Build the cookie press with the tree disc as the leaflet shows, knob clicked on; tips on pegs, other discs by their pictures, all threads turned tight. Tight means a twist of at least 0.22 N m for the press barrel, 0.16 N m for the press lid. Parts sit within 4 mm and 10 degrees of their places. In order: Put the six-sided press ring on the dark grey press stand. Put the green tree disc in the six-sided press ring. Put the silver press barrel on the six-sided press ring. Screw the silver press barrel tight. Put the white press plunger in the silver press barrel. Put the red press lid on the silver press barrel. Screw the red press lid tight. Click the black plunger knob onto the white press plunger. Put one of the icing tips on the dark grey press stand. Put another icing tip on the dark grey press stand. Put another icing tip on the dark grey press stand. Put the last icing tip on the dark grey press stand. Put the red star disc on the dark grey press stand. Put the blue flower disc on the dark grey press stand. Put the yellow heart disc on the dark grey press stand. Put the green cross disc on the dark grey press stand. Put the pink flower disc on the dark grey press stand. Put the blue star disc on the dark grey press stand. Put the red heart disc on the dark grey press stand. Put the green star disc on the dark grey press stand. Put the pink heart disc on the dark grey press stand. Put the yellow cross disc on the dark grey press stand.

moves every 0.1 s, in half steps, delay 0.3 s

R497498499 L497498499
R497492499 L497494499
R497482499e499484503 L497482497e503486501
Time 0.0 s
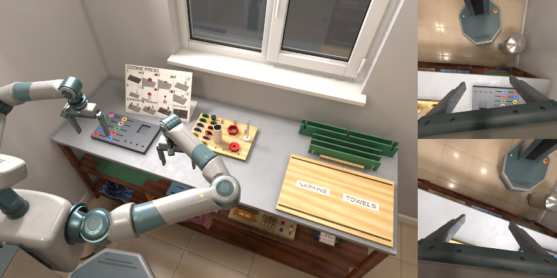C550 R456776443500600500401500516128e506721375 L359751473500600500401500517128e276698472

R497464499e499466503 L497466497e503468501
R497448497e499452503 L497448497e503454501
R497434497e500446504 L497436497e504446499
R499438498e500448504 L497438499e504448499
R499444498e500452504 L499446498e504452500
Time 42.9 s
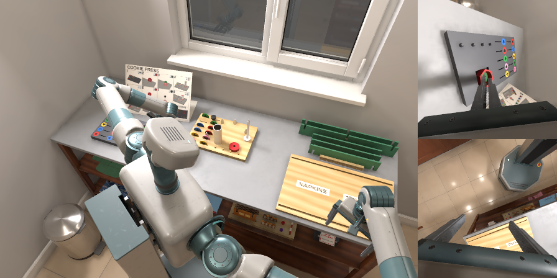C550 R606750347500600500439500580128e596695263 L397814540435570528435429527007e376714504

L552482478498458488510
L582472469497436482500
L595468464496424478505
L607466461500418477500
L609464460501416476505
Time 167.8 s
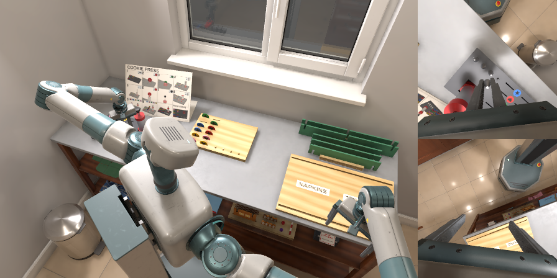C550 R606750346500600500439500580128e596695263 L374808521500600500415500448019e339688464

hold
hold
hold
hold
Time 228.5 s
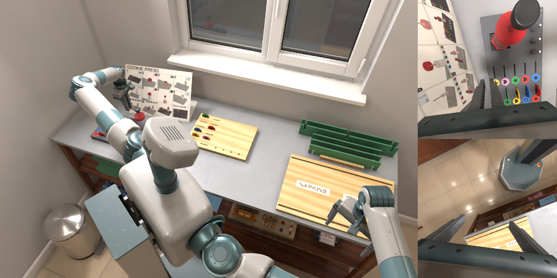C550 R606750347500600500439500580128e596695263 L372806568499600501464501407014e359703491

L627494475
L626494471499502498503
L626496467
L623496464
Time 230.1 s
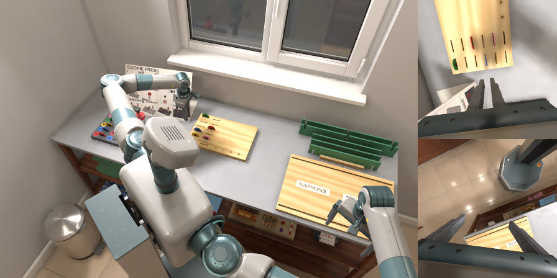C550 R606750347500600500439500580128e596695263 L463805542500600501463501407017e389715510

L507538495
L501518497
hold
hold
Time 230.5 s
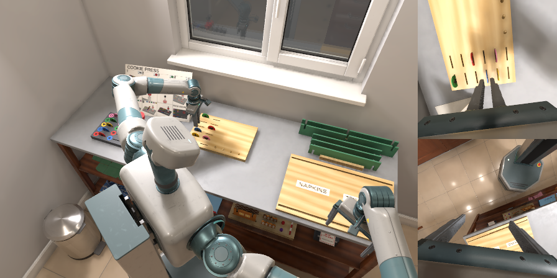C550 R606751347500600500439500579128e596695263 L472812538500600500463500407017e394719512

hold
L497498499
hold
hold
hold
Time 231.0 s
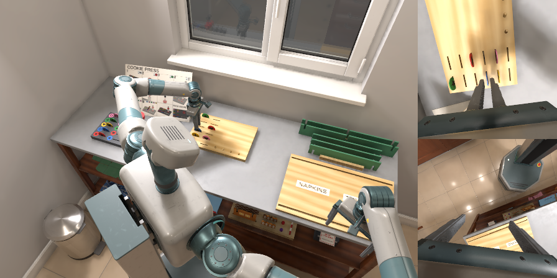C550 R606750346500600500439500580128e596695263 L472815538500600500463500407017e395720512

L499514498
L499530498
L498540501501500502500
L498536501
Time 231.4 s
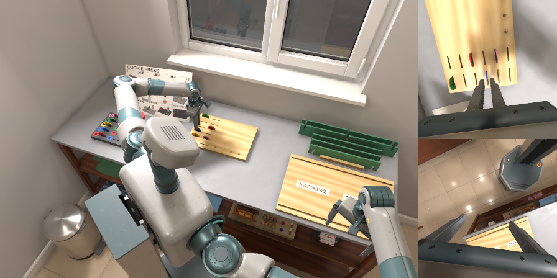C550 R606750347500600500439500580128e596695263 L472815538501600500463500407017e395720512

L497522499
L499508498
hold
hold
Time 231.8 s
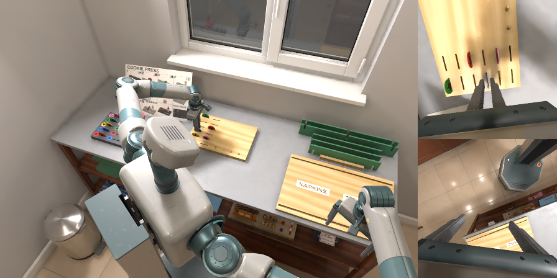C550 R606750347500600500439500580128e596695263 L471822538499600500463500407017e397722512

L499498498502500499483
hold
hold
hold
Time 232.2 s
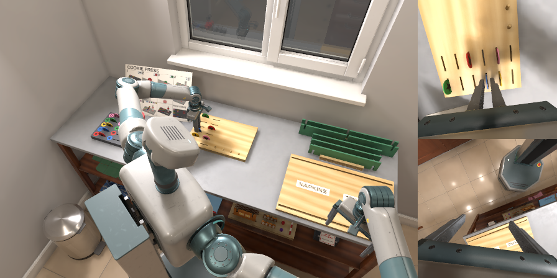C550 R606750347500600500439500579128e596695263 L472822538500600500463500407002e397722512

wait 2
L497470499
L493444498
L468422489
L436424479
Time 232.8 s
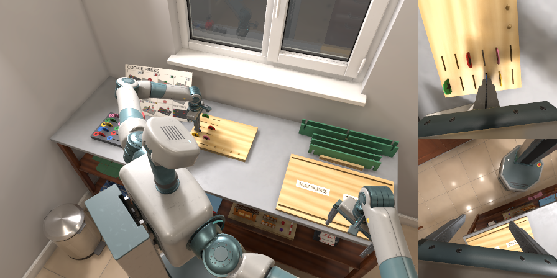C550 R606750347500600500439500580128e596695263 L472822538500600501463501407001e397722512

L407446469
L388470466499500503500
L378488461
L376492462
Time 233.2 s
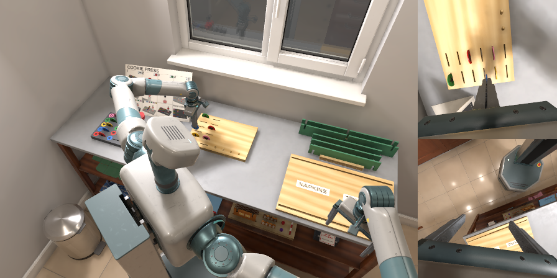C550 R606750347500600500439500579128e596695263 L465810536500600501463501407001e385715509

L374494463
L373492465e411454436
L373492470501500502500e419460433
L373492471
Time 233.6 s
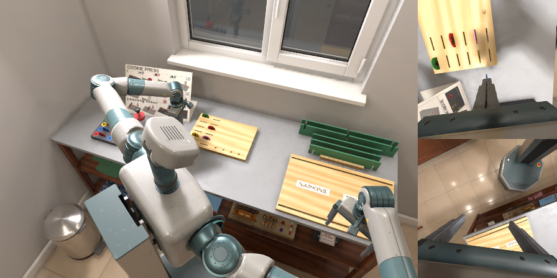C550 R606750347500600500439500580128e596695263 L446807530499600501463501407001e372710502

L373492476
L370494479499498503500
L370492485
L370492490499500503500
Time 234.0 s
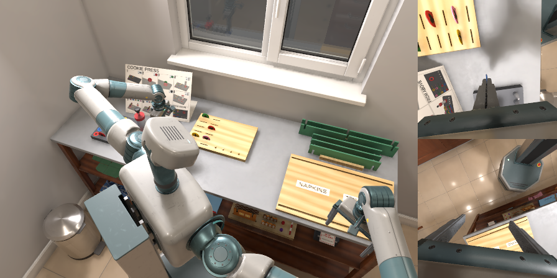C550 R606750347500600500439500580128e596695263 L421806524498600502463501407001e354699486

L370492496e455466432
L369494499501500502500
L370492503
L369492505501500504500
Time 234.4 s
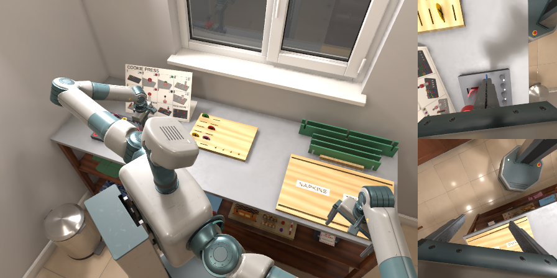C550 R606750347500600500439500580128e596695263 L401805522497600501463500407001e346693476

L370492507e475486452
L372498508e477496455
L389516506
L410536505
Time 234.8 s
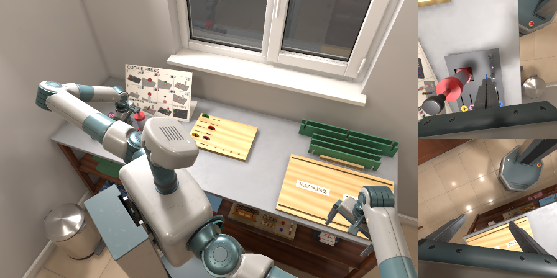C550 R606750347500600500439500580128e596695263 L378804522497600501463500407001e340688465

L443550503
L471552503
L491538499501500502500
L497518499
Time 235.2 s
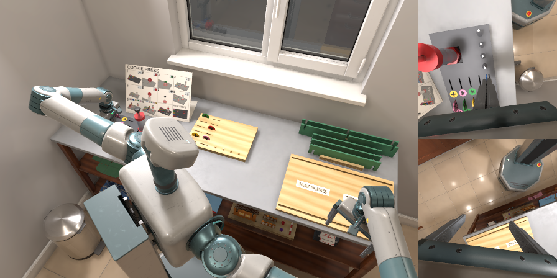C550 R606750346500600500439500580128e596696263 L358807524496600501463500407001e337688460

hold
hold
hold
hold
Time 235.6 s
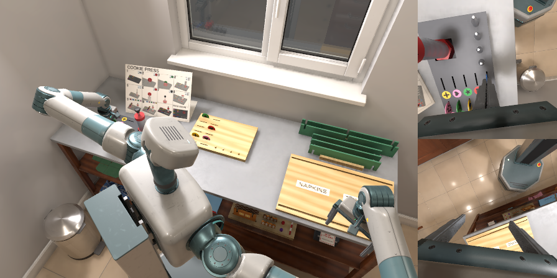C550 R606750347500600500439500579128e596696263 L354815524495600501463499407001e338691462

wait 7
L499502498
L497508499502500499500
L497516499
L497524499
